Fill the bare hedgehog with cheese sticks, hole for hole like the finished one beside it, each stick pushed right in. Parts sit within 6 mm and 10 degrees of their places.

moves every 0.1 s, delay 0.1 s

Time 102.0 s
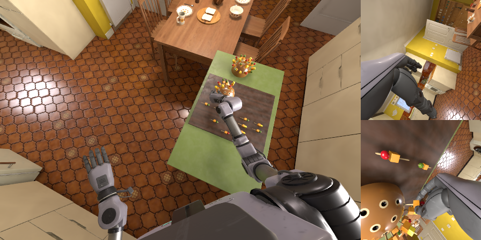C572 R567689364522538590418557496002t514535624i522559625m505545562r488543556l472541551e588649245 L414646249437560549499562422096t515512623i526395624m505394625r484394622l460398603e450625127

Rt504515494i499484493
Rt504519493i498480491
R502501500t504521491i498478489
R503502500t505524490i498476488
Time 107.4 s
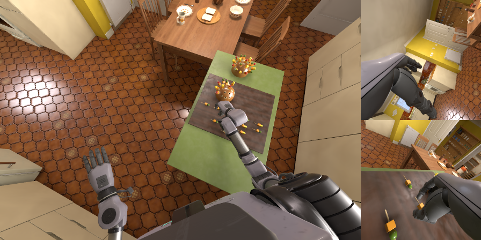C572 R568694330496600509486491599015t515525624i522567625m505543574r489540566l473538559e597647224 L414646250437561549499562422096t515512623i526395624m505394625r484394622l460398603e450625127

R502502491497515511500
R501502491498515511500
R501502490498515512500
R501502490498515512500
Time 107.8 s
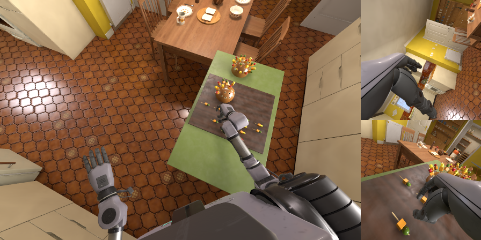C572 R568695326481598508510494599015t515525624i522567625m505543574r489540566l473538559e599646219 L414646250437561549499562422096t515512623i526395624m505394625r484394622l460398603e450625127

R501502491498516511500
R501502491498515511500
R500503490499515511500
R501503489499515510500
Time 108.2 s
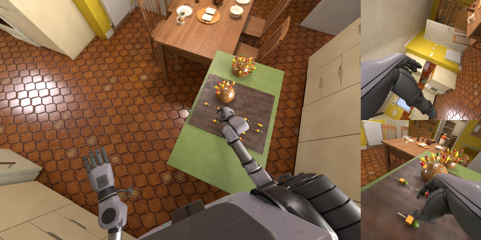C572 R568696322466593511533501594015t515525624i522567625m505543574r489540566l473538559e599645214 L414646249437560549499562422096t515512623i526395624m505394625r484394622l460398603e450625127

R501503488498516511500
R502503489498515511500
R502504489499515511500
R501504490499516511500
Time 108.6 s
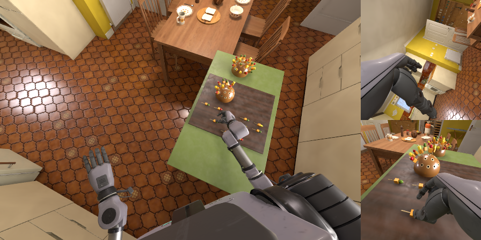C572 R568697318455587518553510584015t515525624i522567625m505543574r489540566l473538559e599644208 L414646250437561549499562422096t515512623i526395624m505394625r484394622l460398603e450625127

R501503491499514510500
R501501495500508506500
R501500498500503502500
hold
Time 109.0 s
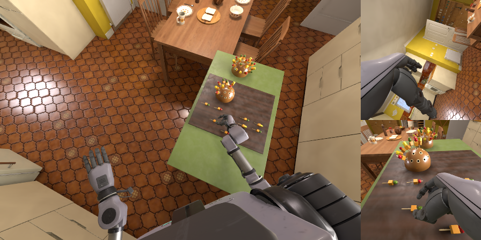C572 R569698315448582526565517574015t515525624i522567625m505543574r489540566l473538559e598643205 L414646249437561549499562422096t515512623i526395624m505394625r484394622l460398603e450625127

R500500501
hold
hold
R498509500
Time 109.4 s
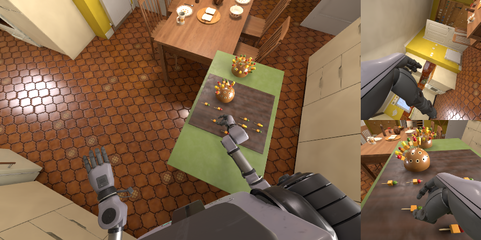C572 R569698315448582526565518574015t515525624i522567625m505543574r489540566l473538559e598643205 L414646249437560549499562422096t515512623i526395624m505394625r484394622l460398603e450625127

R496516501
R494516502500500499500
R495512502t500502500
R497508501t501506500i500497500
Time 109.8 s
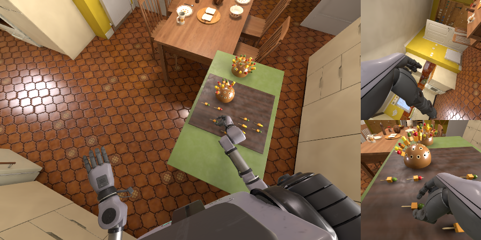C572 R567704316449582526565517574015t515525624i522567625m505543574r489540566l473538559e593645206 L414646249437560549499562422096t515512623i526395624m505394625r484394622l460398603e450625127

R499504500
R500502500t500505500i500496500
Rt500505500i500496500
R500501500t500504500
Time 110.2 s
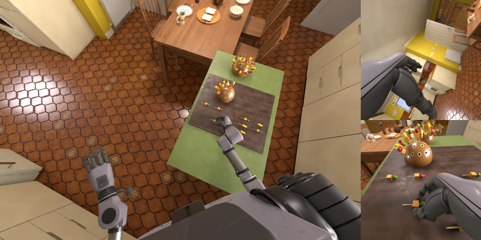C572 R566706316449582526565517574007t515532624i522563625m505543574r489540566l473538559e592646206 L414646249437560549499562422096t515512623i526395624m505394625r484394622l460398603e450625127

R500501500t500505500i500496500
Rt500504499i500497499
R500499500t501514495i499488495m500500498r500500498l500500498
R500496500t502523490i498479490m500500497r500500497
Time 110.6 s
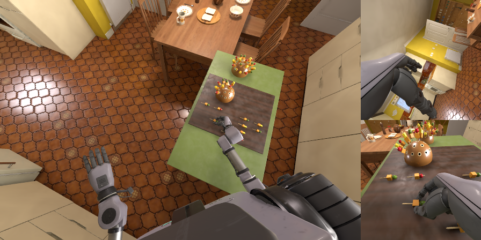C572 R566706316449582526565517574003t515534625i522561625m505543574r489540566l473538559e592646206 L414646250437560549499562422096t515512623i526395624m505394625r484394622l460398603e450625127

R500491500500499500500t503518493i499483493m500500497l500500497
R500490502502494497500t503509497i499491497m500500497r500500497
R500491503504488495500m500500497r500500497l500500498
R499492505506485493500m500500497l500500498
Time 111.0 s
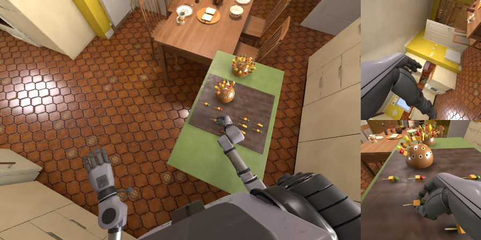C572 R566702316450583524561514578000t513537624i522560625m505544570r489540562l473538556e595645206 L414646249437560549499562422096t515512623i526395624m505394625r484394622l460398603e450625127

R500492507507484493500i499490497m500500497r500500497l500500498
R500493508507484493500
R501493509507484492500t503509497m500500497r500501497l500501498
R500493509507484493500
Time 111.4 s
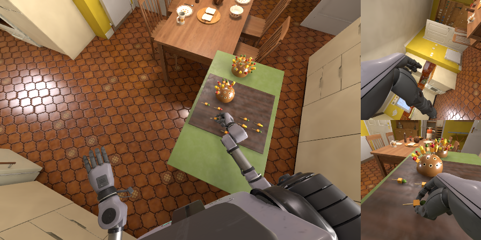C572 R566699319454586521541500591001t514536624i522560625m505544566r489540559l473538554e600643209 L414646250437561549499562422096t515512623i526395624m505394625r484394622l460398603e450625127

R500493510508484493500
R501493510508484493500m500501498r500501499l500501498
R501493510508485493500
R500493510509486493500
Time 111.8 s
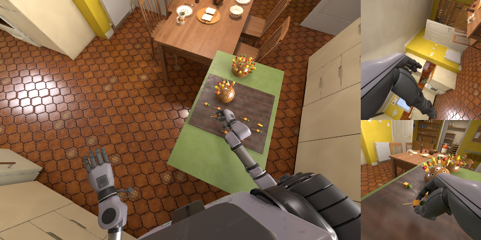C572 R567696323458589521517485597001t514536624i522560625m505544564r488542557l473539552e605642213 L414646249437561549499562422096t515512623i526395624m505394625r484394622l460398603e450625127

R501494511509486493500r500501499l500501499
R501494511509486492500
R502493512510486492500
R502494511510486492500
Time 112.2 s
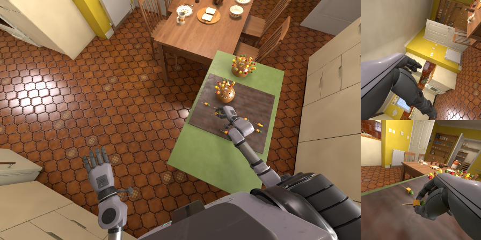C572 R567693328464590525494471596001t515536624i522560625m505545563r488543556l472540550e609640217 L414646250437561549499562422096t515512623i526395624m505394625r484394622l460398603e450625127

R502494511510486491500
R503494511510487491500
R503494511510488491500
R503494511510489491500
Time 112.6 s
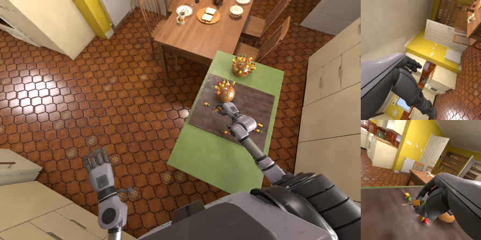C572 R569691333470590532470459586001t515536624i522560625m505545563r488543556l472540550e614638222 L414646250437560549499562422096t515512623i526395624m505394625r484394622l460398603e450625127

R503495511510489490500
R504495511509489490500
R504495511509489490500
R504495512509489489500
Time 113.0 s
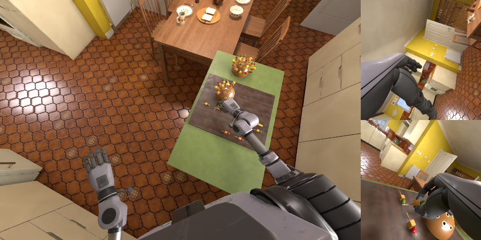C572 R570688339477589541450454573001t515536624i522560625m505545563r488543556l472540550e618636228 L414646249437561549499562422096t515512623i526395624m505394625r484394622l460398603e450625127

R504496511509489489500
R504496511509488489500
R504496511508488489500
R503495511508488489500
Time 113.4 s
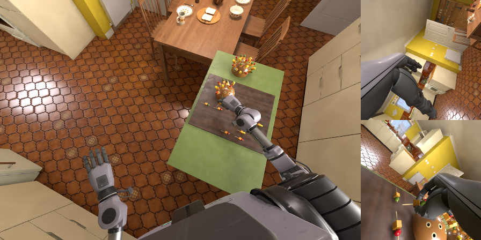C572 R572687344484586549431454557001t515536624i522560625m505545563r488543556l472540550e621632234 L414646249437561549499562422096t515512623i526395624m505394625r484394622l460398603e450625127

R503496511508488488500
R504497511508488488500
R503497510508487489500
R503496510508487489500
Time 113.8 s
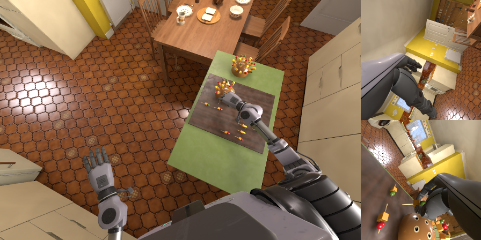C572 R574685349489581557415462538001t515536624i522560625m505545563r488543556l472540550e624629241 L414646250437560549499562422096t515512623i526395624m505394625r484394622l460398603e450625127

R504497510508486489500
R503497509507485489500
R504497508507485490500
R504497508508485491500
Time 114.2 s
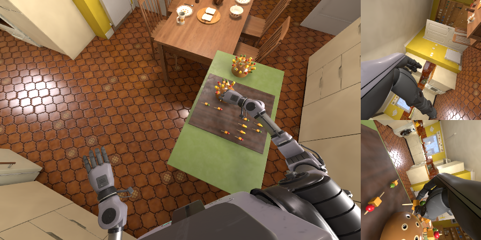C572 R575683353489576564405474514001t515536624i522560625m505545563r488543556l472540550e625626247 L414646250437560549499562422096t515512623i526395624m505394625r484394622l460398603e450625127

R504497508508485491500
R504497507507485492500
R504497506507485493500
R505496506508484493500
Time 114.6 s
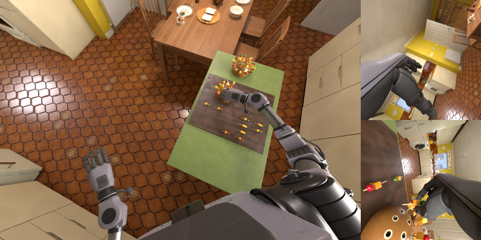C572 R577682357483570569402486490001t515536624i522560625m505545563r488543556l472540550e625624253 L414646249437560549499562422096t515512623i526395624m505394625r484394622l460398603e450625127

R505497506509484493500t504509497i499490496
R505497505509484493500
R505497504509484494500
R505498504509484494500
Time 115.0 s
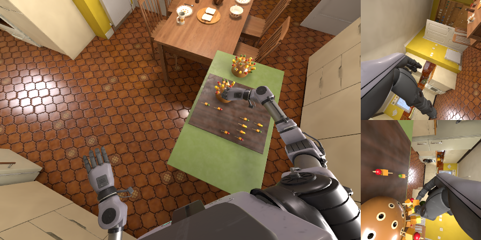C572 R578680359472563573406499465002t516535624i522560625m505545563r488543556l472540550e624623259 L414646249437560549499562422096t515512623i526395624m505394625r484394622l460398603e450625127

R504499503509485494500
R504499502510486495500
R503500501509488495500
R502500501505492497500t501510497
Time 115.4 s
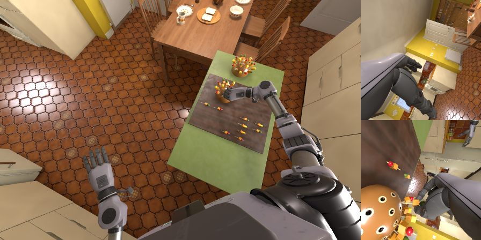C572 R580679360460554574417513446002t516535624i522560625m505545563r488543556l472540550e622623263 L414646249437560549499562422096t515512623i526395624m505394625r484394622l460398603e450625127

hold
hold
hold
R499499501503500497500
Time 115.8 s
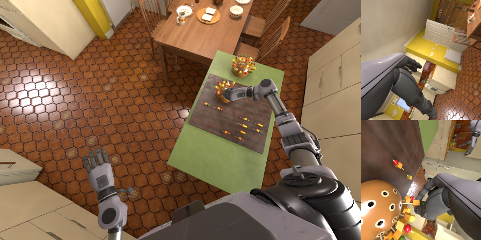C572 R580679360458553573420515443002t515535624i522559625m505545563r488543556l472540550e621623264 L414646249437560549499562422096t515512623i526395624m505394625r484394622l460398603e450625127

R499499502505500494500
R500501501504501496500
R501503501
R502505502
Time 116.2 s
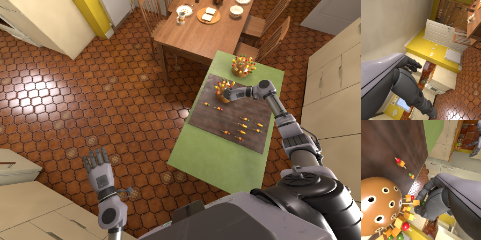C572 R580679361461551576420523444002t515535624i522559625m505545563r488543556l472540550e622624262 L414646250437560549499562422096t515512623i526395624m505394625r484394622l460398603e450625127

R502506502
R501504501
hold
Rt503513496i499488496
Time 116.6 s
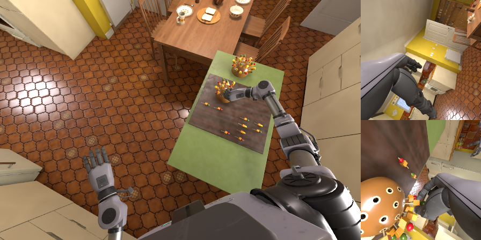C572 R580681362461551577420523444002t515535624i522560624m505545563r488543556l472540550e620624263 L414646249437560549499562422096t515512623i526395624m505394625r484394622l460398603e450625127

Rt503515495i499486495
Rt503519493i498482492
R501502501t503521492i498479491
R502503501t504523490i498477489
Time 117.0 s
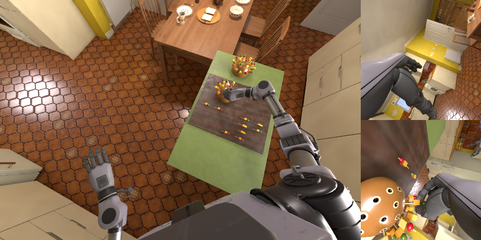C572 R580681362461551577420523444000t514537623i522559625m505545563r488543556l472540550e620625263 L414646249437560549499562422096t515512623i526395624m505394625r484394622l460398603e450625127

R503505502
R504507503t506522491
R504508503t506521491i498476489
R503508503
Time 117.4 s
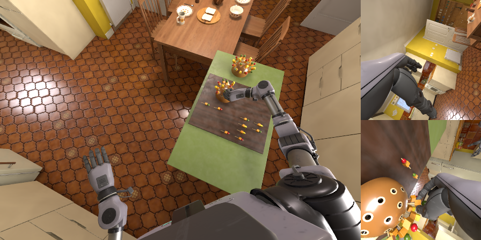C572 R582683362461551576420522444000t512538623i522559625m505545563r488543556l472540550e619625264 L414646250437560549499562422096t515512623i526395624m505394625r484394622l460398603e450625127

R503506502
hold
Rt509520492
hold
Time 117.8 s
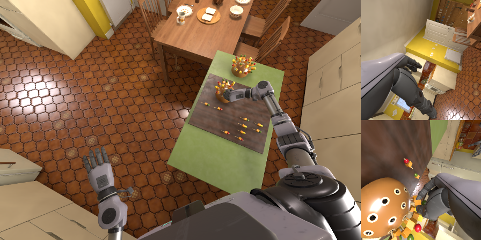C572 R582684362461551576420522444000t512538623i522560625m505545563r488543556l472540550e618626264 L414646249437560549499562422096t515512623i526395624m505394625r484394622l460398603e450625127

Rt507515494i499482492
R501501501t502505498i499494498
Rt499500500i500501500
R500500500t499500500
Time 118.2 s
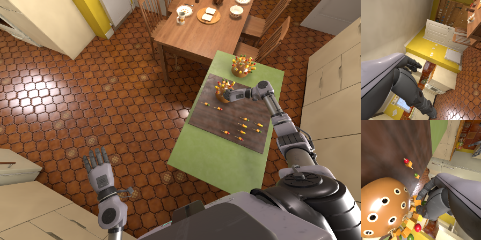C572 R582685363461551577420523444001t511537623i522561625m505545563r488543556l472540550e618626264 L414646250437560549499562422096t515512623i526395624m505394625r484394622l460398603e450625127

R499499499t501500500
R499498499t501500500i500501500
R499498499t501498500i500502500
R500497497t500498499i500503500
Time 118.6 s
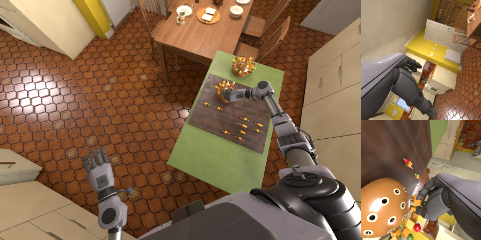C572 R582684362461551577420523444004t512535623i522563625m505545563r488543556l472540550e618625264 L414646249437560549499562422096t515512623i526395624m505394625r484394622l460398603e450625127

R502495494
R504493491i500500499
R505491489499500500500t501497501i500499500m500499503r500499503l500499503
R503491490496504502500t502496501m500500506r500498506l500499504
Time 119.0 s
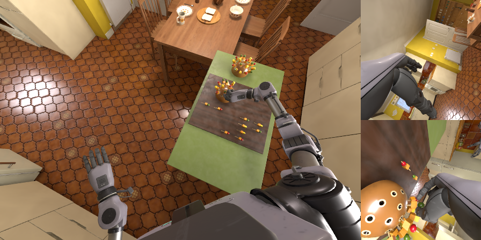C572 R583681359462552576420522444006t512533623i522564624m505544564r488542556l472540551e624622261 L414646249437561549499562422096t515512623i526395624m505394625r484394622l460398603e450625127

R501493491492509503500t502493501i500503501m500500506r500497507l500499505
R499495493490512504500t502495501m500500506r500499506l500499505
R498495495489514504500m500499505r500500504l500499504
R497496497489514505500m500499504r500500503l500499503
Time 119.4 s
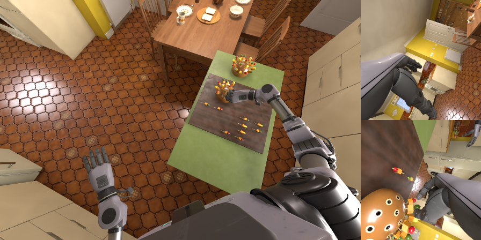C572 R584679355472561574411511457014t514526624i522566625m505544572r489540564l473538557e629618257 L414646250437561549499562422096t515512623i526395624m505394625r484394622l460398603e450625127

R496496498488514505500t501499500i500501500l500499502
R495497498488514505500
R494497498489514505500
R493498498489514505500
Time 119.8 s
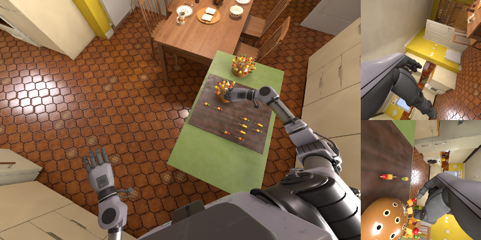C572 R582678354482572567403498476015t515526624i522567625m505543574r489540566l473537559e630618255 L414646250437560549499562422096t515512623i526395624m505394625r484394622l460398603e450625127

R493498499489515505500
R492498499489515506500
R492499499490515506500
R492500500490515506500
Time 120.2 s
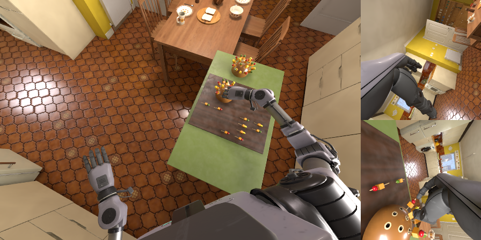C572 R579677354489581558401488499015t515526624i522567625m505543574r489540566l473537559e629620253 L414646250437560549499562422096t515512623i526395624m505394625r484394622l460398603e450625127

R491500500490515507500
R491500500490515507500
R492501499490515507500
R492501499491515507500
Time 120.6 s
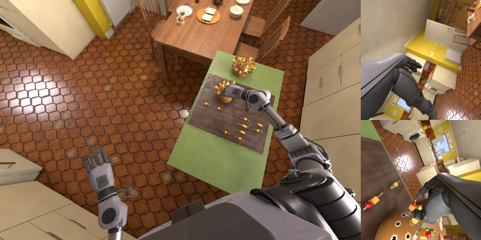C572 R575678353493588547405479524015t515526624i522567625m505543574r489540566l473537559e626625251 L414646249437560549499562422096t515512623i526395624m505394625r484394622l460398603e450625127

R492501499492515507500
R492501499492516508500
R492502499492515508500
R492502499492515507500
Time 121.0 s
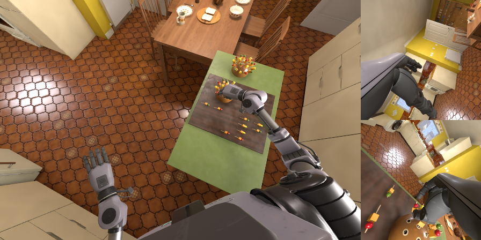C572 R572678352492593537416473548015t515526624i522567625m505543574r489540566l473537559e621630248 L414646249437560549499562422096t515512623i526395624m505394625r484394622l460398603e450625127

R492502500492516507500
R492503499492516508500
R493504499493515508500
R493504499494516508500
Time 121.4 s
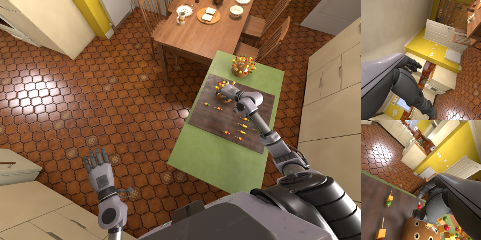C572 R569680352489595528433472569015t515526624i522567625m505543574r489540566l473537559e615636245 L414646249437560549499562422096t515512623i526395624m505394625r484394622l460398603e450625127

R493504499494516508500
R492505498493516508500
R493506498493516507500
R494506498494516507500
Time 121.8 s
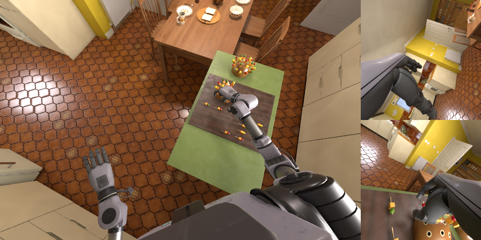C572 R565682351483596521456473586015t515526624i522567625m505543574r489540566l473537559e608641242 L414646250437560549499562422096t515512623i526395624m505394625r484394622l460398603e450625127

R494506499494516508500
R494507499494515508500
R494508499494515508500
R494509498494515508500
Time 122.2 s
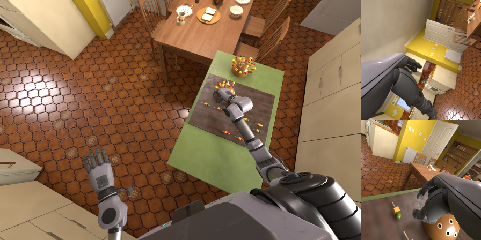C572 R562685350476596517480478595015t515526624i522567625m505543574r489540566l473537559e600645240 L414646249437560549499562422096t515512623i526395624m505394625r484394622l460398603e450625127

R495510499494515508500
R495510499493516508500
R495510499494515508500
R495511500494515509500
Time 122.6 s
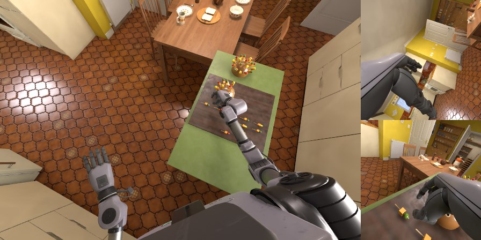C572 R560689349468594515505486599015t515526624i522567625m505543574r489540566l473537559e593648238 L414646250437560549499562422096t515512623i526395624m505394625r484394622l460398603e450625127

R495511500494515509500
R496510500494515509500
R496511499494516509500
R497510499495516509500
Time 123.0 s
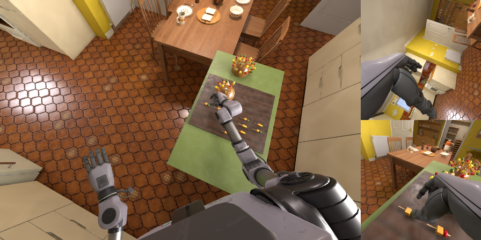C572 R558694349458590515529498596015t515526624i522567625m505543574r489540566l473537559e587650238 L414646249437560549499562422096t515512623i526395624m505394625r484394622l460398603e450625127

R497509499495516509500
R498508499495515509500
R499507499495515509500
R499506499495514508500
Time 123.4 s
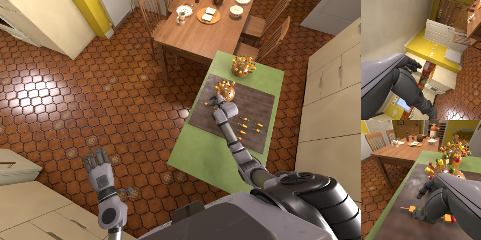C572 R556697349450584519550511586015t515526624i522567625m505543574r489540566l473537559e583651237 L414646249437560549499562422096t515512623i526395624m505394625r484394622l460398603e450625127

R499504499496512507500
R500502500497507504500
hold
hold
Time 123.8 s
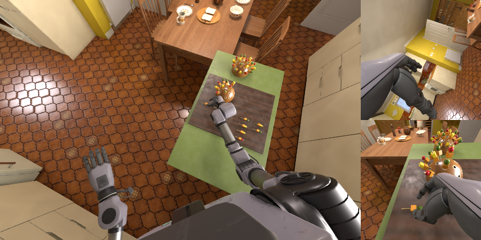C572 R556698349447582521559518579015t515526624i522567625m505543574r489540566l473537559e581651238 L414646250437560549499562422096t515512623i526395624m505394625r484394622l460398603e450625127

hold
R497508499501500500500
R495515499501501500500
R494516500
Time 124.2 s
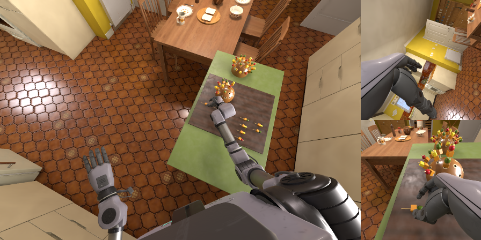C572 R555701349447582522559517579015t515526624i522567625m505543574r489540566l473537559e580652237 L414646249437560549499562422096t515512623i526395624m505394625r484394622l460398603e450625127

R494512502t500501500i500499500
R497507502t500504500i500496500
R499504501
R500502500t500504500i500496500
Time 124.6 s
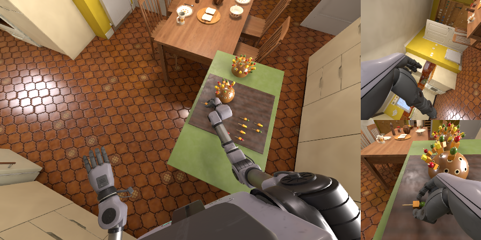C572 R554705349447582522560517579010t515528624i522564625m505543574r489540566l473537559e577652238 L414646249437560549499562422096t515512623i526395624m505394625r484394622l460398603e450625127

R500501500t500504500i500496500
R500501500i500496500
R500502500t500503500i500496500
R500500500t500504500i500495500
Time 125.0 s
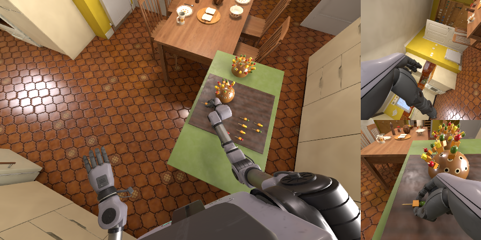C572 R554706349447582523559517579005t515532624i522560626m505543574r489540566l473537559e577652238 L414646249437561549499562422096t515512623i526395624m505394625r484394622l460398603e450625127

R500499499t500504499i500496499
R500495499t501513496i499487495m500500498r500501498l500501498
R500491500500499499500t502514495i499486494m500500497r500500497l500500497
R500489501503494495500t502510497i499490496m500500497
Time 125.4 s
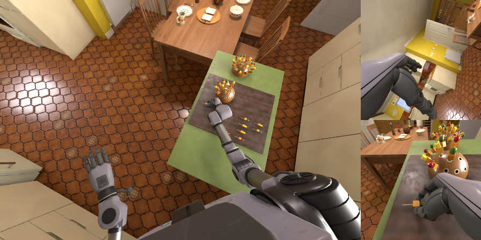C572 R554704349447582522559517579002t514534624i521558625m505543572r489540564l473538557e577652238 L414646249437561549499562422096t515512623i526395624m505394625r484394622l460398603e450625127

R499488501505489491500t502511497i499489496m500500497r500500497l500500498
R499487501506487489500m500500497r500500497l500500498
R499488501507486488500m500500497l500500498
R499488501507486488500m500500497r500500497l500500498
